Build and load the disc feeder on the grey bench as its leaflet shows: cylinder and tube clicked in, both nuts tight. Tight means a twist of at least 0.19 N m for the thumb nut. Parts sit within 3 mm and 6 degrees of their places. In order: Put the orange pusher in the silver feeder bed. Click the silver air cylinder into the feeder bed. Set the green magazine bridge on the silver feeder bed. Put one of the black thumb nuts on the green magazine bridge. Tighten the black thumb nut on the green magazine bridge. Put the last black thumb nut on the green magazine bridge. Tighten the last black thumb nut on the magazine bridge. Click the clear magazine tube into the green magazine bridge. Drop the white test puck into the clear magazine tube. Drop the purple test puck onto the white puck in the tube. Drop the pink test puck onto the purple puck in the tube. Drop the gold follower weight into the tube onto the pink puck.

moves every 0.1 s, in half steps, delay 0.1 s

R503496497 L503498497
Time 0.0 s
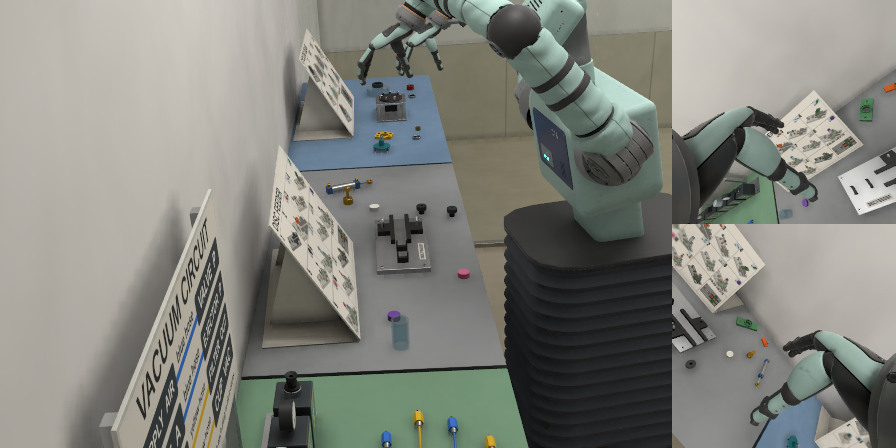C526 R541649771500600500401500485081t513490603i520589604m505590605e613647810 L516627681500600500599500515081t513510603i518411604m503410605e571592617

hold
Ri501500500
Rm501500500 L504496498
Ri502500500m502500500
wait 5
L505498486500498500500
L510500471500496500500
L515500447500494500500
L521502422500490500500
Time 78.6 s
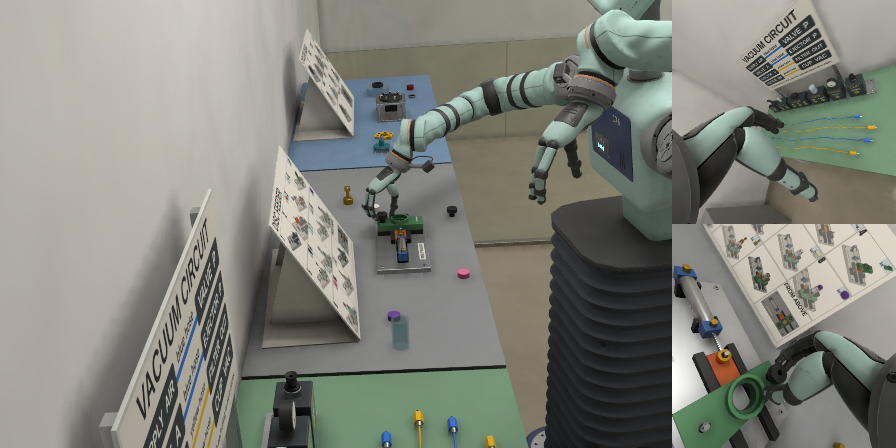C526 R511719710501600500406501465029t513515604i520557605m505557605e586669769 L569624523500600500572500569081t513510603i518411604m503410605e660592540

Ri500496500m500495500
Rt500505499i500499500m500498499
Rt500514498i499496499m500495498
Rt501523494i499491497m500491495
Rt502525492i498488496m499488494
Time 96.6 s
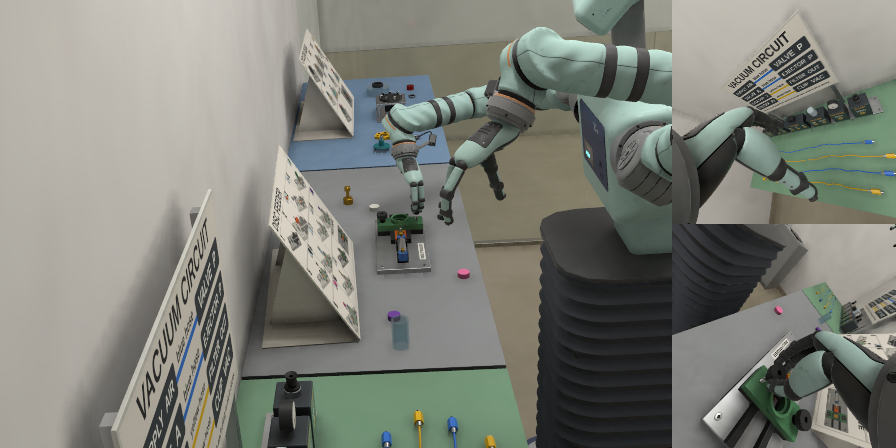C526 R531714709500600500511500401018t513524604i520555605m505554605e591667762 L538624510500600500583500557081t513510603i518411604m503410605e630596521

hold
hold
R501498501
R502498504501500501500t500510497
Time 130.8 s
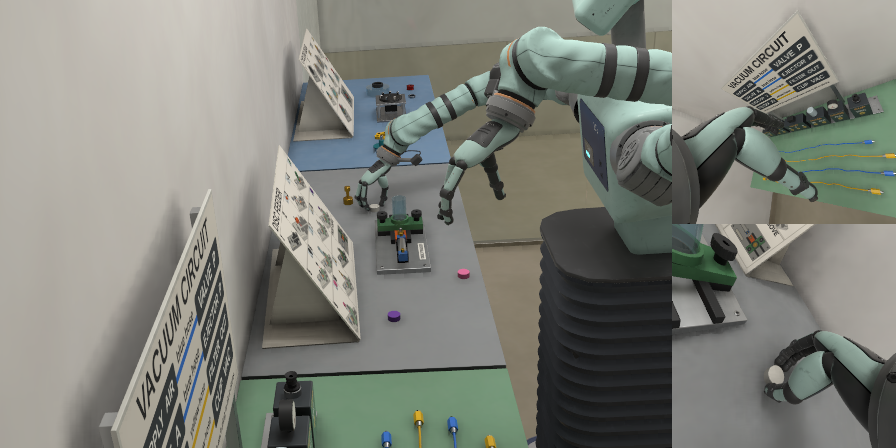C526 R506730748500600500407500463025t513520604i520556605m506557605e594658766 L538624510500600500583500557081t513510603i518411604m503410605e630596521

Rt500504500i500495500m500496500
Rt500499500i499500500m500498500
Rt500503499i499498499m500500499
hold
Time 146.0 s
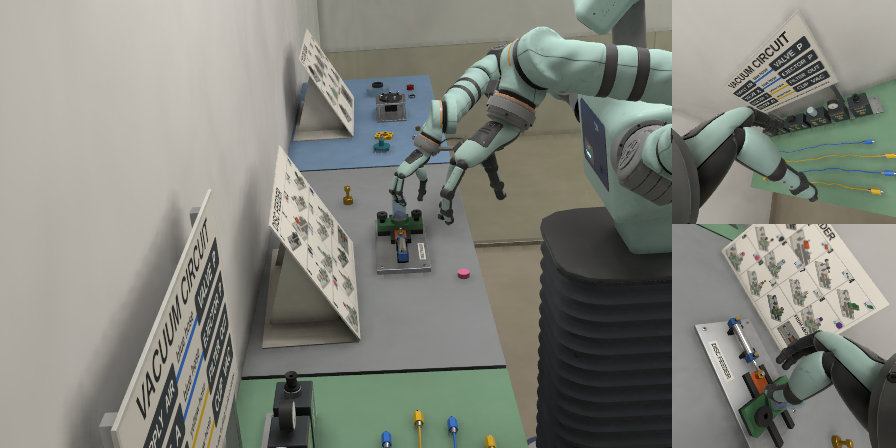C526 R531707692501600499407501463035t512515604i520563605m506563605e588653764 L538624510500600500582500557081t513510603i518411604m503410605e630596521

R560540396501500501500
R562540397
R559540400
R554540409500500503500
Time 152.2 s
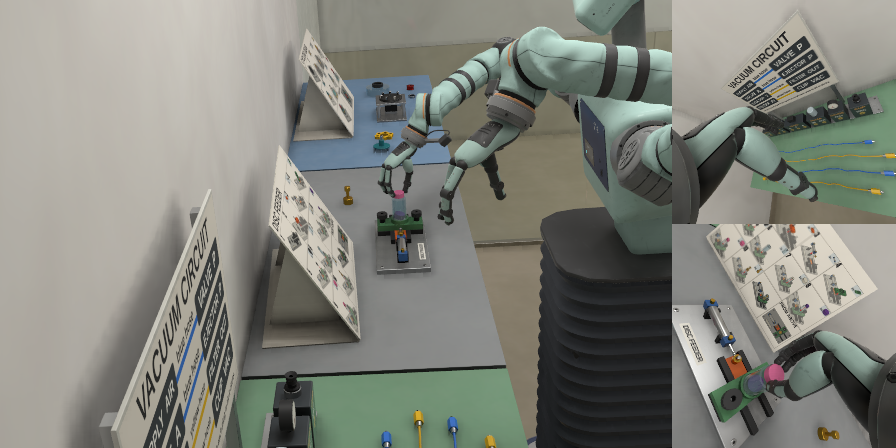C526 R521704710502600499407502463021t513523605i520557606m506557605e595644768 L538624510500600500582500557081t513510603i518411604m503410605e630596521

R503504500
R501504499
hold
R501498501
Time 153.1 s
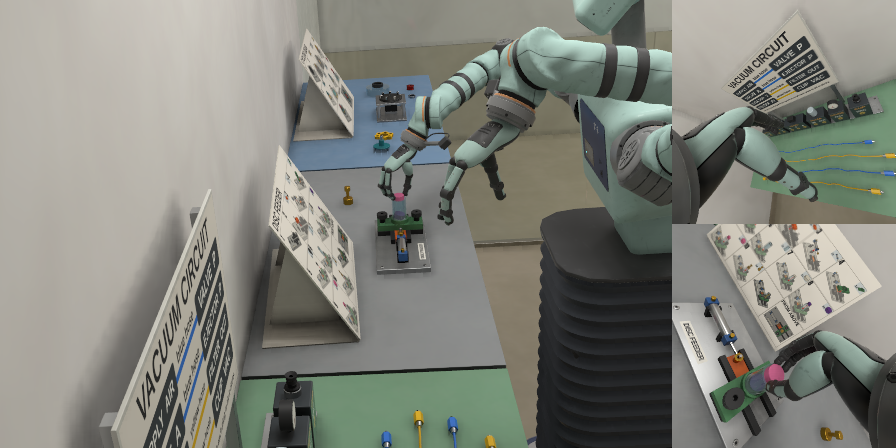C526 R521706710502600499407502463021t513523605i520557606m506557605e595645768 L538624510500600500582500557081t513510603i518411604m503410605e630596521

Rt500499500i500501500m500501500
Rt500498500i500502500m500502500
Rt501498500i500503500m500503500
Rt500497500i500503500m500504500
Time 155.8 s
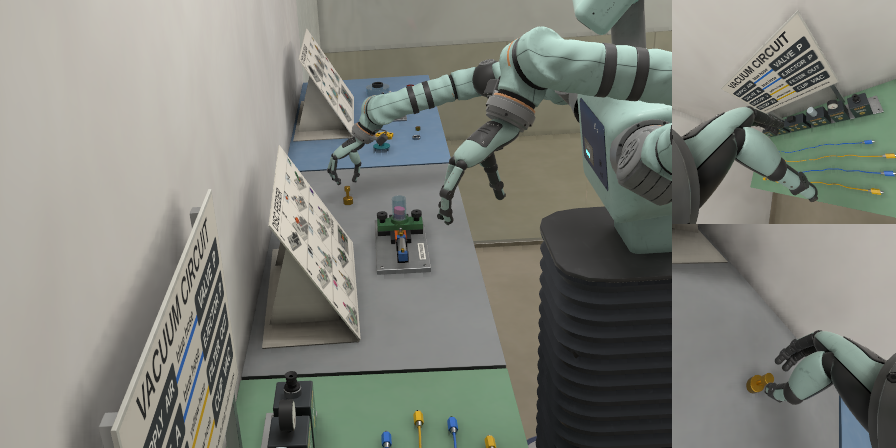C526 R489717762501600499400501497027t512519604i520559605m505560605e584655761 L538624510500600500583500557081t513510603i518411604m503410605e630596521

hold
R501506499
R503516500501500501500t500501500i500497500m500498500
R501518501t500504500i500494500m500496500
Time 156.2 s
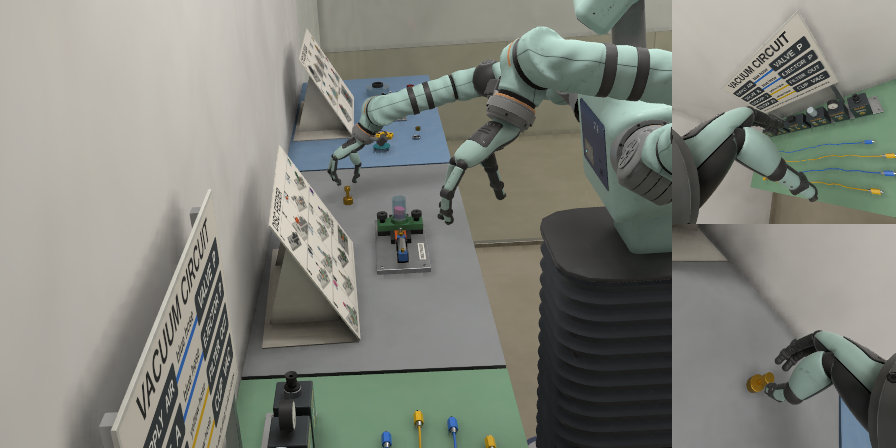C526 R489718761500600500400500497027t512519604i520559605m505559605e583656761 L538624510500600500582500557081t513510603i518411604m503410605e630596521

R501518501
R503512500i500494500m500496501
Rt500503501i500494500m500496501
Rt500503501i500494500m500495500
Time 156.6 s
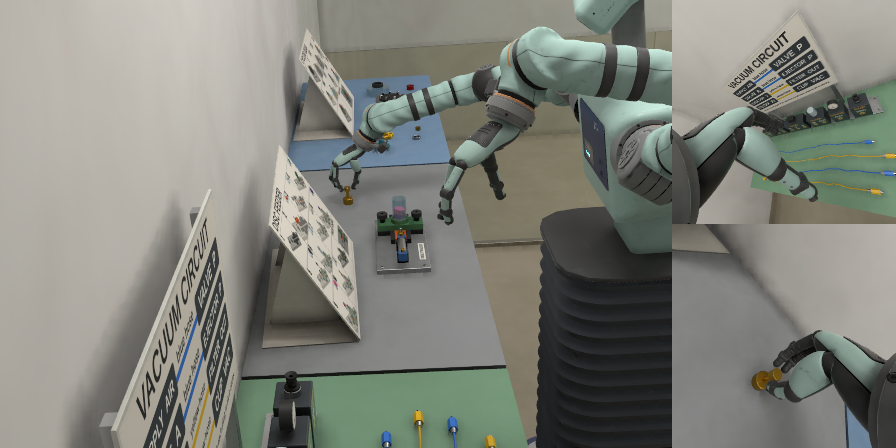C526 R489722762500600500400500497018t513523604i521552606m505555606e583658760 L538624510500600500582500557081t513510603i518411604m503410605e630596521

Rt500504500i499494499m500494499
Rt500506500i499495500m500494500
Rt500502500i499499500m500495500
Rm500495500
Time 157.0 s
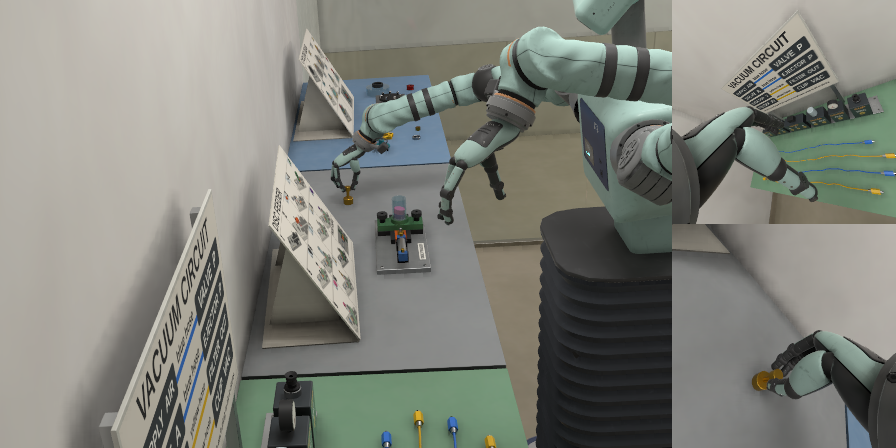C526 R489722762500600500400500497011t512525605i520548606m505549605e583658760 L538624510500600500582500557081t513510603i518411604m503410605e630596521

Rt501506498i499495498m500499499
Rt501511497i499493498m500498498
hold
Rm500497498
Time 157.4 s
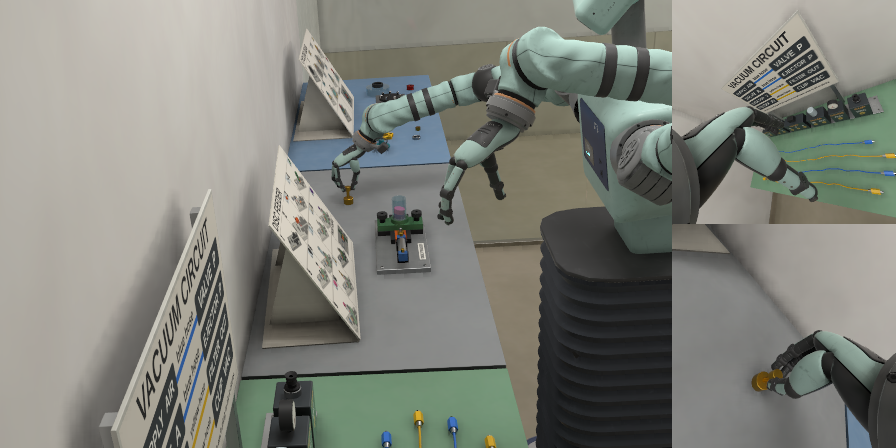C526 R489722762500600500400500497009t512526605i520548606m505548606e583658760 L538624510500600500582500557081t513510603i518411604m503410605e630596521

hold
hold
R503486497
R505474491
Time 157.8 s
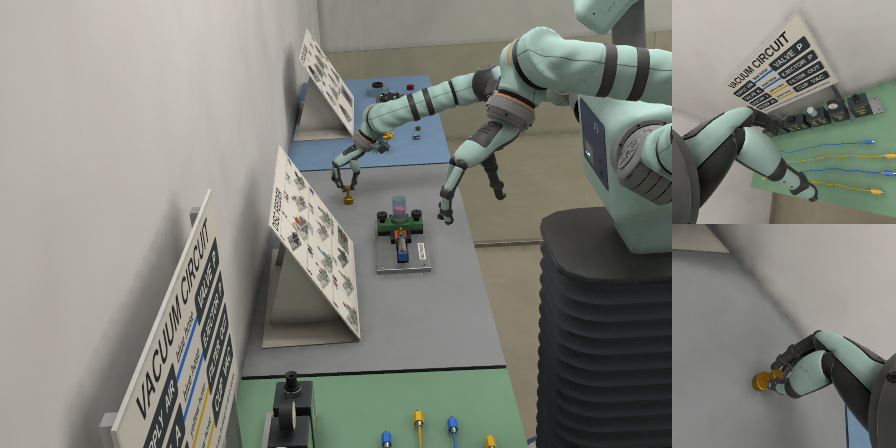C526 R489722762500600500400500497009t512526605i520547606m505548605e583657760 L538624510500600500582500557081t513510603i518411604m503410605e630596521

R517460475
R530450457
R540444437t502511497
R548442422t502512496i498493497m500496498
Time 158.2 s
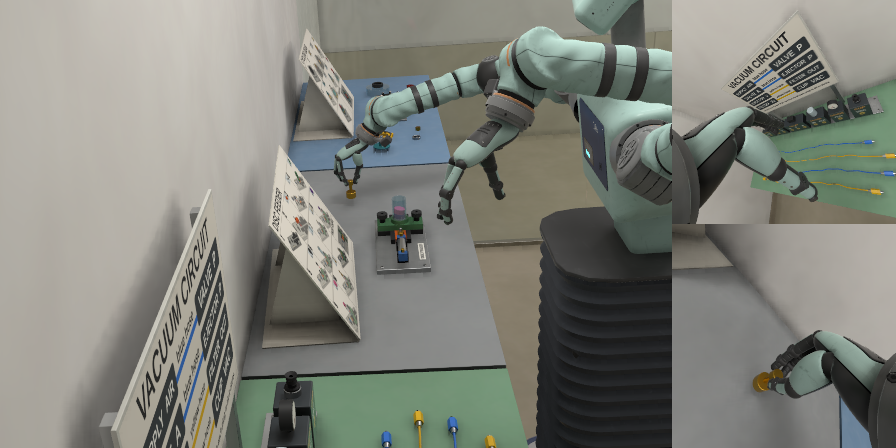C526 R492714757500600500400500497009t512526605i520547606m505548605e587652764 L538624510500600500582500557081t513510603i518411604m503410605e630596521

R553444413t502513496i498492497
R554446412m500495498
R554448412
R554450409
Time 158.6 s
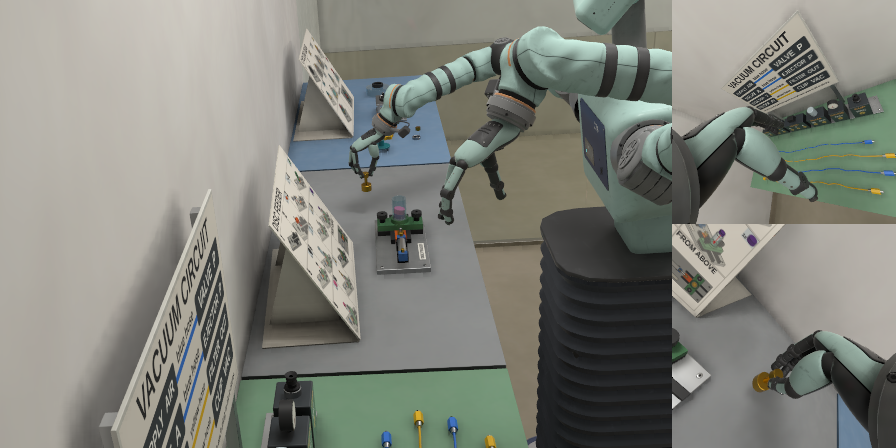C526 R503703739499600501400499497008t512527605i520548606m505548605e594643768 L538624510500600500582500557081t513510603i518411604m503410605e630596521

R556452410e503472500
R554456412
R549472421
R540492434
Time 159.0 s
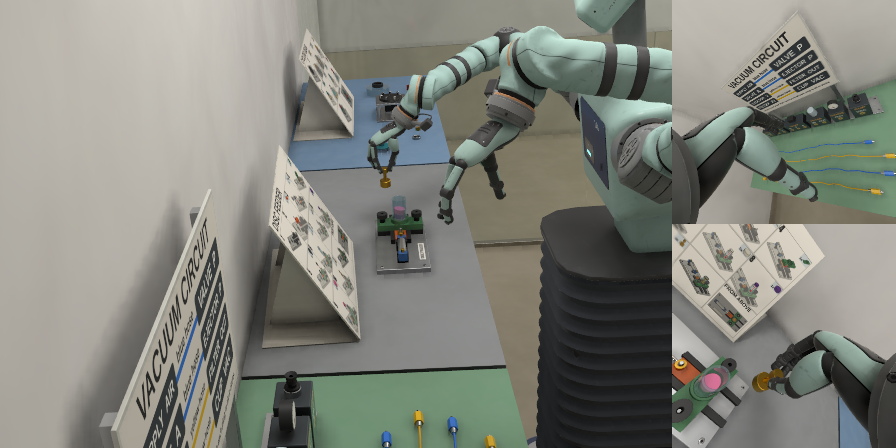C526 R516692717499600501400499497008t512527605i520548606m505548605e594637767 L538624510500600500582500557081t513510603i518411604m503410605e630595521

R525506460
R513514482
R505510494
hold
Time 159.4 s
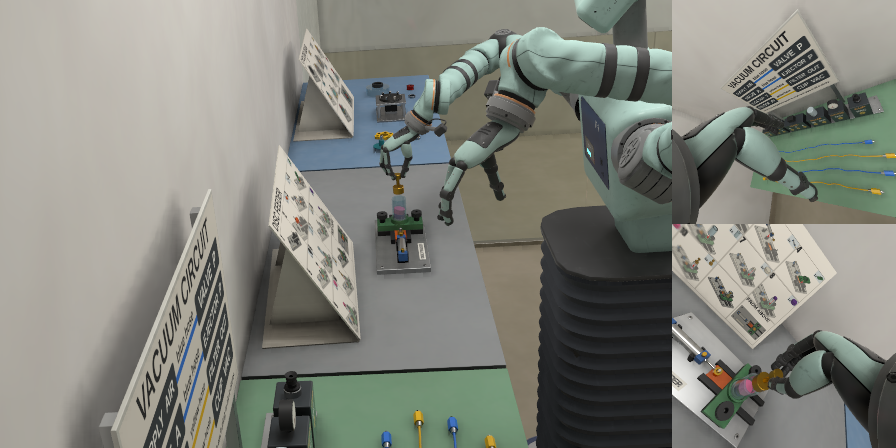C526 R521695709500600500400500497008t512527605i520548606m505548605e592639767 L538624510500600500583500557081t513510603i518411604m503410605e630596521

hold
hold
hold
hold
R501502501497500503500
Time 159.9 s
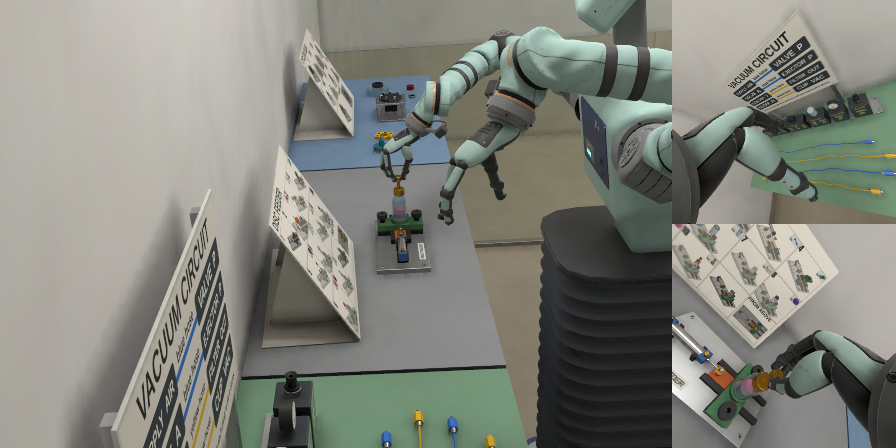C526 R521695709500600500400500497008t512527605i520548606m505548605e592639767 L538624510500600500582500557081t513510603i518411604m503410605e630596521

R503506503495498506500
R503506503
R503508503499500501500
R501508501
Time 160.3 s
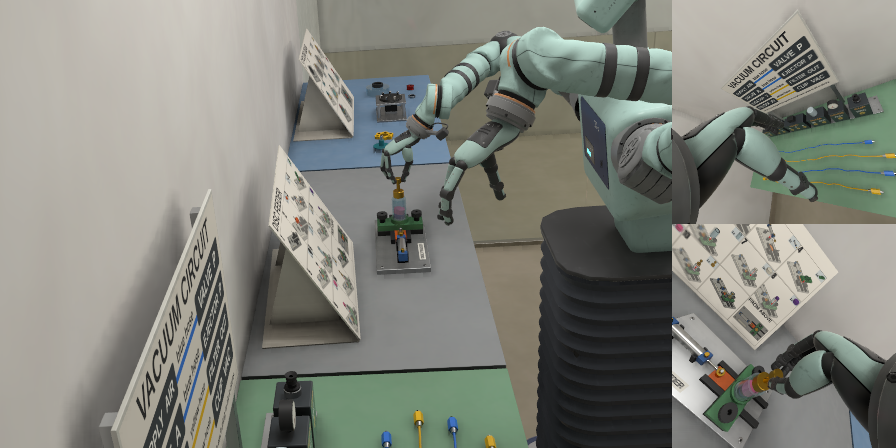C526 R521696710497600498400497496008t512527605i520548606m505548605e594640767 L538624510500600500582500557081t513510603i518411604m503410605e630596521

R503508500
R503508500
R503508500
R501508501
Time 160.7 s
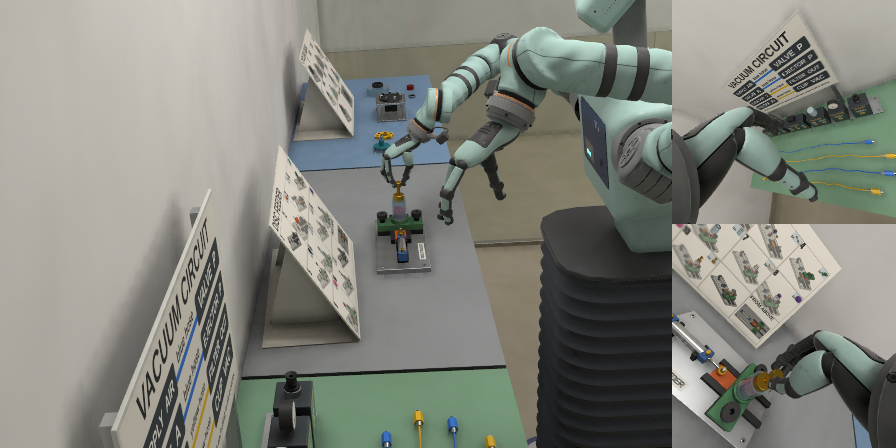C526 R521699710497600498400497496008t512527605i520548606m505548605e594641767 L538624510500600500582500557081t513510603i518411604m503410605e630596521

R501506501
R501506499
R501508499
R503508500
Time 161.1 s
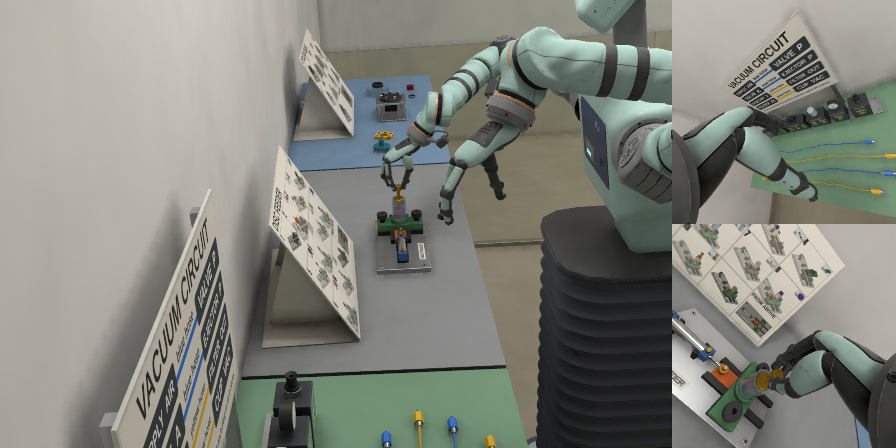C526 R521701709497600498400497496008t512527605i520548606m505548605e593643767 L538624510500600500583500557081t513510603i518411604m503410605e630596521

R504508501
R501508501
R501508501t503512497
R503508500
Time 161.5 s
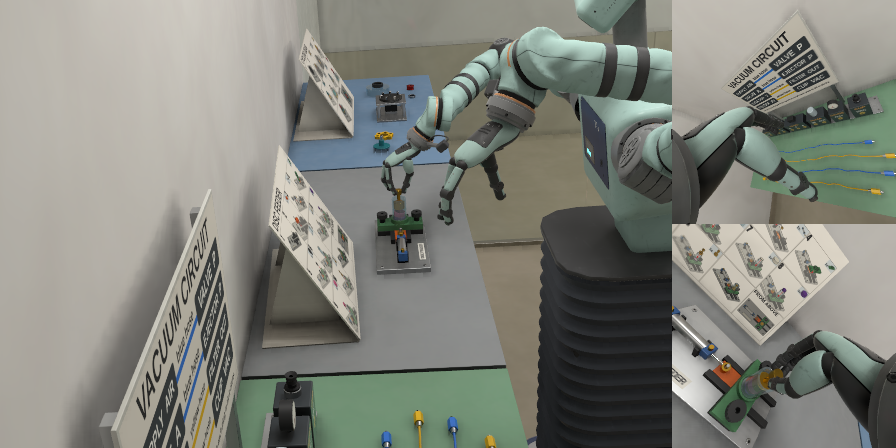C526 R521704710497600498400497496008t512527605i520548606m505548605e593644767 L538624510500600500582500557081t513510603i518411604m503410605e630596521

R503506500
R503504500
hold
hold
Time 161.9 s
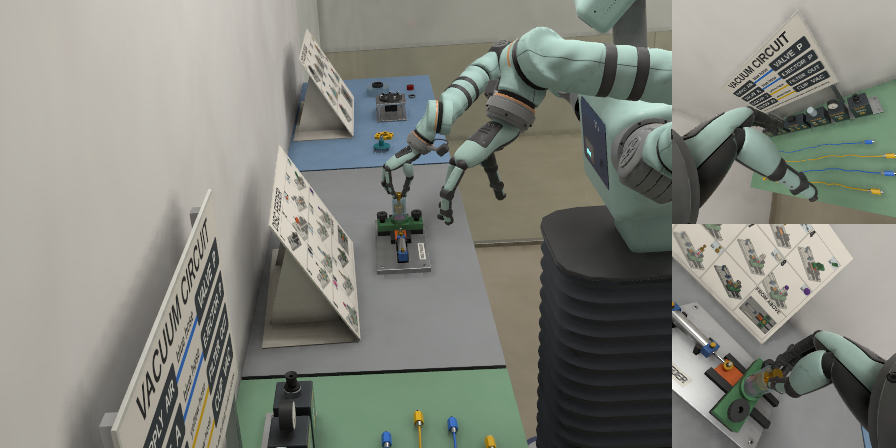C526 R521706710497600498400497496008t513527605i520548606m505548605e593645767 L538624510500600500582500557081t513510603i518411604m503410605e630596521

Rt501510497i499493497m500496498
Rt501504499i499497499m500498499
Rt500499500i500501500m500501500
Rt500499500
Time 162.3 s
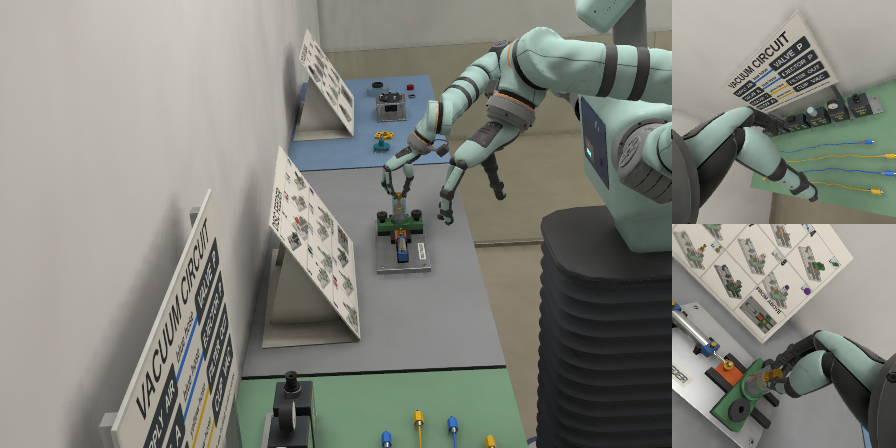C526 R521706710497600498400497496009t513526605i521548606m506548605e593645767 L538624510500600500582500557081t513510603i518411604m503410605e630596521

Rt500498500i500502500m500502500
Rt500498500i499502500m500502500
Rt500496500i499507500m500505500
Rt500499500
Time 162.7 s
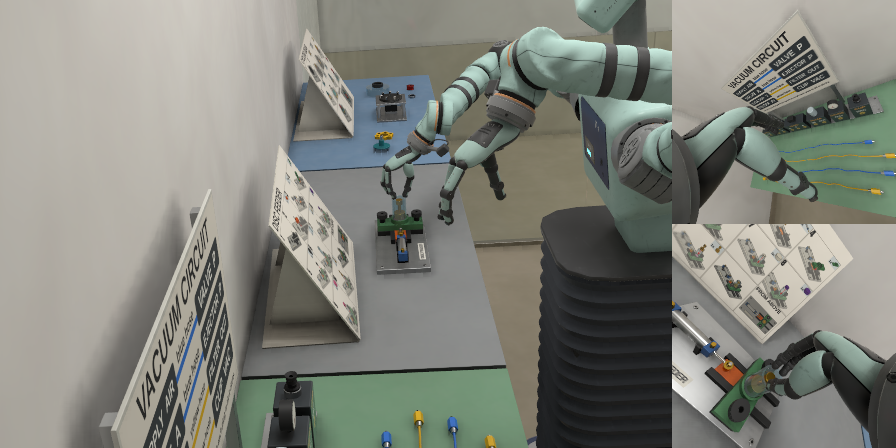C526 R521706710497600498400497496016t513523605i520552606m505551605e593645767 L538624510500600500583500557081t513510603i518411604m503410605e630596521

Ri500503499
hold
Rm500501500
Rt500501499
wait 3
R501488501t500498500i500502500m500502500
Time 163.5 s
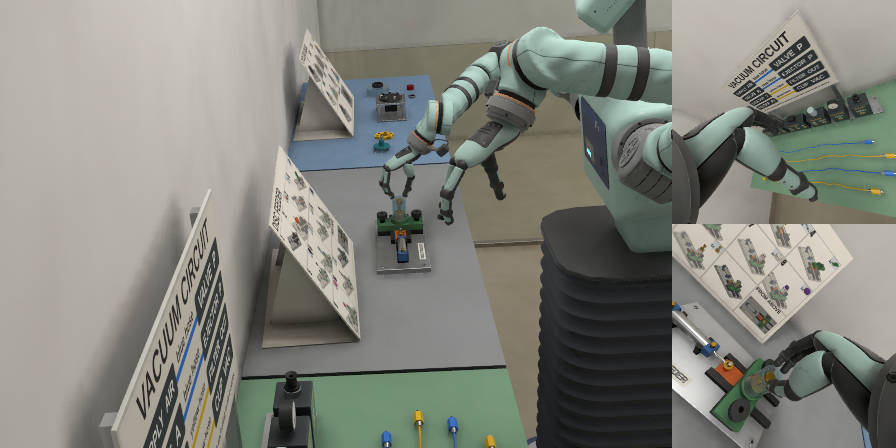C526 R521706710497600498400497496018t513524604i520555605m506555605e593645767 L538624510500600500582500557081t513510603i518411604m503410605e630596521

R501474501t500492500i500508500m500508500
R506452500t500489500i500511500m500511500
R513432498t500498500i500502500m500502500
R530418500t500496500i500503500m500503500
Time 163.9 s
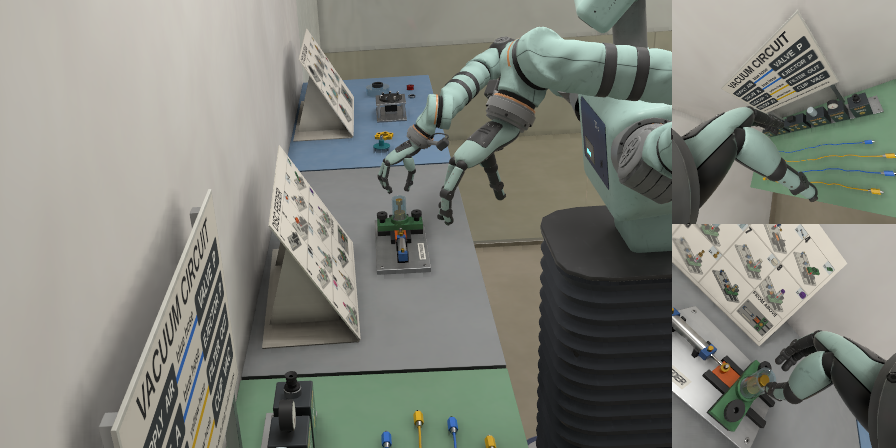C526 R521698710497600498400497497034t513516604i520563605m506563605e594640768 L538624510500600500582500557081t513510603i518411604m503410605e630596521

R545412500t500492500i500507500m500507500
R554424500t500486500i500514500m500514500
R554444500i500511500
R541466499
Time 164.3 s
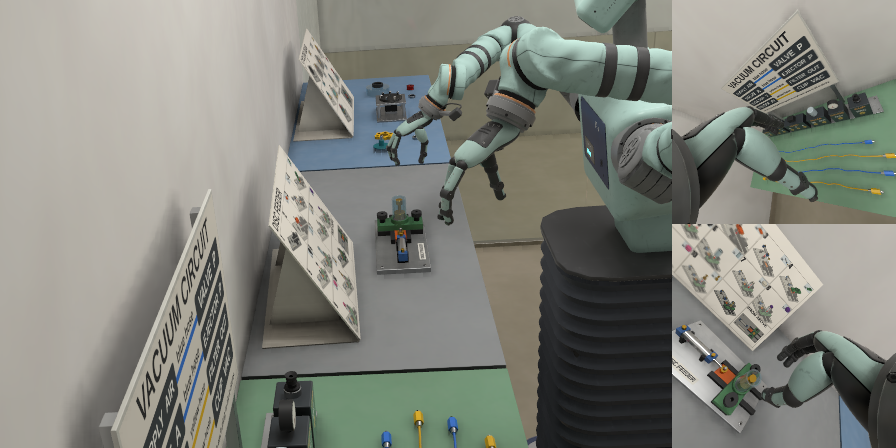C526 R531682709497600498400497496052t513507604i520572605m506572606e603628770 L538624510500600500582500557081t513510603i518411604m503410605e630596521

R527480500
R513490501
hold
hold
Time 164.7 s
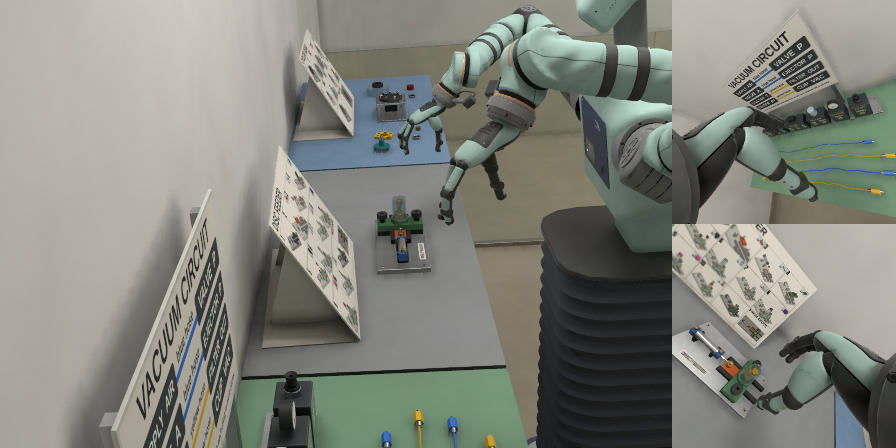C526 R536678709497600498400497496060t513503604i520575605m506576605e606625770 L538624510500600500582500557081t513510603i518411604m503410605e630596521

hold
R504496501
hold
hold
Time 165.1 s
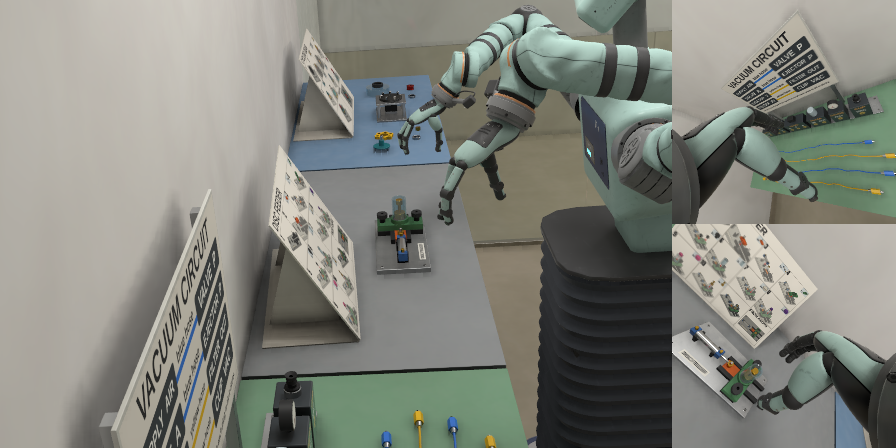C526 R536678709497600498400497496060t513503604i520575605m506576605e606625770 L538624510500600500583500557081t513510603i518411604m503410605e630596521

hold
hold
hold
hold
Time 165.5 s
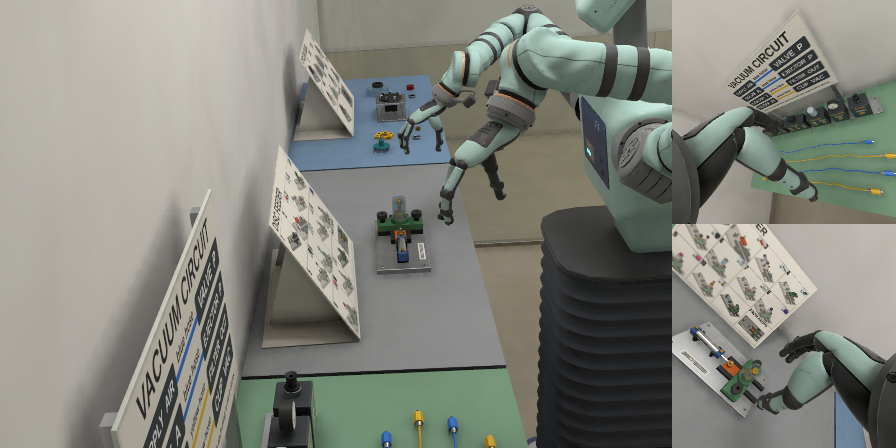C526 R536678709497600498400497496060t513503604i520575605m506576605e606625770 L538624510500600500583500557081t513510603i518411604m503410605e630596521

hold
hold
hold
hold
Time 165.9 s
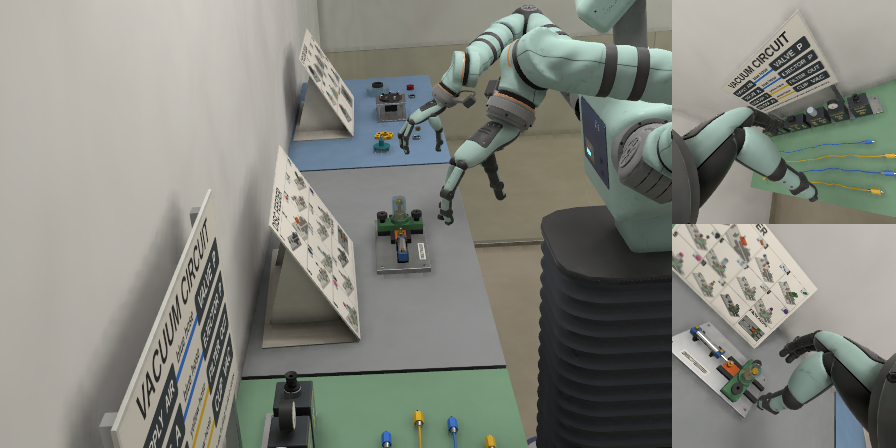C526 R536678709497600498400497496060t513503604i520575605m506576605e606625770 L538624510500600500583500557081t513510603i518411604m503410605e630596521

done
